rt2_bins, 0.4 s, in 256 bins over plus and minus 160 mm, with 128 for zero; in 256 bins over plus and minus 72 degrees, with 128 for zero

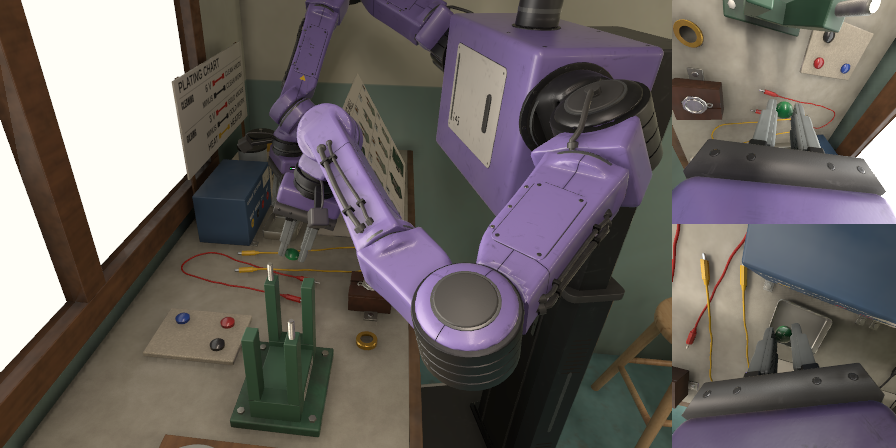R 447 -197 880, 17 2 -99, 28 -96 3, 23. L 426 77 944, 27 -12 -95, 94 -18 29, 22. Base. Camera 431 726 1377, -10 -85 -51, -99 11 1

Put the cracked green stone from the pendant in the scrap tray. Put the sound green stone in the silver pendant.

0 127 119 117 129 128 123 215 59 114 104 136 145 129 215 128 128 128
